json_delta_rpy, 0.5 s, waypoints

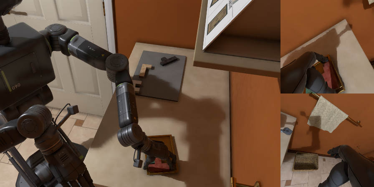R 598 -139 257, 0 0 -100, 100 0 0, 96, tips 15 -12 123, 21 106 124, 4 106 125, -13 107 122, -28 104 102. L 667 166 26, 2 1 -100, -69 -72 -2, 94, tips 15 8 124, 24 -100 126, 7 -102 126, -10 -40 66, -22 -40 58. Base. Camera 984 -307 970, -48 54 -69, 75 66 0

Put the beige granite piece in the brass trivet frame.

{"right": {"position": {"x": 0.3, "y": -0.4, "z": -0.2}, "rotation": {"roll": 0.0, "pitch": -0.1, "yaw": 0.0}}, "left": {"position": {"x": 0.1, "y": -0.2, "z": 18.9}, "rotation": {"roll": 0.4, "pitch": 0.3, "yaw": -0.5}, "thumb": {"thumb_x": -0.1, "thumb_y": -0.4, "thumb_z": -0.1}, "index": {"index_x": 0.0, "index_y": -1.5, "index_z": -0.1}, "middle": {"middle_x": 0.0, "middle_y": -0.1, "middle_z": 0.0}, "ring": {"ring_x": 0.0, "ring_y": 0.1, "ring_z": -0.2}, "little": {"little_x": 0.9, "little_y": 1.1, "little_z": 2.4}}, "base": {"forward": 0.1, "left": -0.5, "turn_left": 0.0}}
